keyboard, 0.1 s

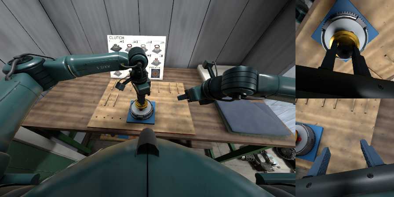R 176 324 300, -21 82 54, 94 1 35, 63. L -34 370 318, 0 100 0, -42 0 91, 31. Base. Head 0 49. Camera 496, 0 75 66, 100 0 0

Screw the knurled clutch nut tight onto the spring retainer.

L> x13
